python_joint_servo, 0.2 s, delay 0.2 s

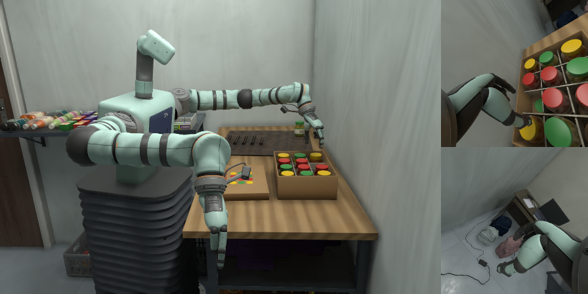R joints 74 92 -64 82 94 -100 113, 530 -586 142, 0 1 -100, 33 -94 -1, 38, tips 12 5 104, 13 73 105, 5 37 62. L joints 85 49 -54 70 106 -76 17, 666 150 142, 0 0 -100, -76 65 0, 37, tips 12 -5 105, 13 -73 106, 5 -36 62. Torso joints 211. Base. Camera 725 -1138 546, -30 90 -31, 95 30 -4
right.servo_j([1.298, 1.602, -1.110, 1.437, 1.646, -1.744, 1.978])
right.gripper.move(0.038)
right.move_thumb(0.012, 0.005, 0.104)
right.move_index(0.013, 0.073, 0.105)
right.move_middle(0.005, 0.037, 0.062)
left.servo_j([1.482, 0.860, -0.944, 1.218, 1.847, -1.326, 0.304])
left.gripper.move(0.037)
left.move_thumb(0.012, -0.005, 0.105)
left.move_index(0.013, -0.073, 0.106)
left.move_middle(0.005, -0.036, 0.062)
torso.move(0.211)
base.move(0.000, 0.000, 0.000)

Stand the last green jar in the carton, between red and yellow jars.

right.servo_j([1.295, 1.588, -1.111, 1.411, 1.640, -1.734, 1.961])
left.servo_j([1.488, 0.843, -0.948, 1.193, 1.845, -1.327, 0.296])
left.move_thumb(0.013, -0.005, 0.105)
left.move_index(0.012, -0.074, 0.106)
base.move(-0.037, 0.084, -0.207)
